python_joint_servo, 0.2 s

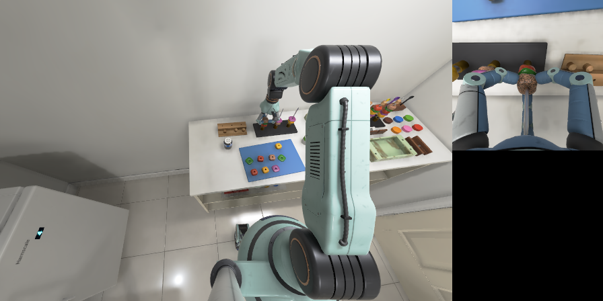R joints 0 48 81 0 47 -68, 589 2 86, 0 0 -100, 38 93 0, 30, tips 0 -24 132, 20 10 132, -20 11 132. Torso joints 317. Base. Camera 35 211 731, 49 0 -87, 1 -100 0
arm.servo_j([-0.003, 0.831, 1.412, -0.002, 0.818, -1.180])
arm.gripper.move(0.030)
arm.move_thumb(0.000, -0.024, 0.132)
arm.move_index(0.020, 0.010, 0.132)
arm.move_middle(-0.020, 0.011, 0.132)
torso.move(0.317)
base.move(0.000, 0.000, 0.000)

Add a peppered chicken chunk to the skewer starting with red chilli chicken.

arm.gripper.move(0.015)
arm.move_thumb(0.000, -0.022, 0.131)
arm.move_index(0.018, 0.008, 0.131)
arm.move_middle(-0.017, 0.008, 0.131)
